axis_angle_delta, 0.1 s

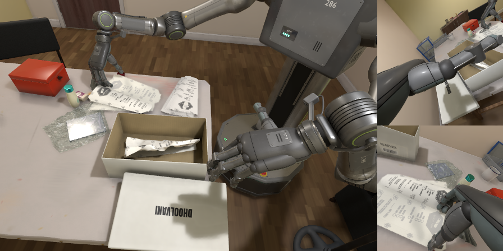R 727 -491 761, -23 10 -97, 90 40 -17, 76, tips 12 -9 147, 25 84 149, 5 85 149, -15 82 144, -33 82 131. L 714 224 934, 14 -11 -98, -78 60 -18, 83, tips 146 -24 50, 25 -124 148, 5 -125 149, -15 -125 145, -32 -83 130. Camera 997 336 1367, -46 -49 -74, -78 62 7

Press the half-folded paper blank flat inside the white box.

right position: 0.0 0.0 0.0; gripper: 7.6; thumb: 0.0 0.1 0.0; index: 0.0 0.0 0.0; middle: 0.0 0.0 0.0; ring: 0.0 0.0 0.0; little: 0.0 0.0 0.0
left position: 0.0 0.0 0.0; gripper: 8.3; index: 0.0 0.0 0.0; middle: 0.0 0.0 0.0; ring: 0.0 0.0 0.0; little: 0.2 0.0 -0.1
